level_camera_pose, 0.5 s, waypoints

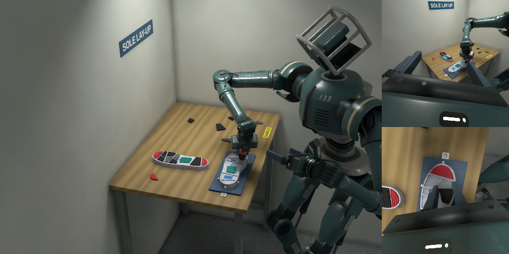R 195 1109 1748, -2 88 48, 100 0 4, 32. L 280 839 1312, -60 7 80, 78 31 55, 110. Base. Camera 1179, -2 49 87, 100 4 0
R549777687498588548600500504032 L570710578440507580578531555110 B500500500

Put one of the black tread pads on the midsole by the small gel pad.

R549780687498589546600500505028
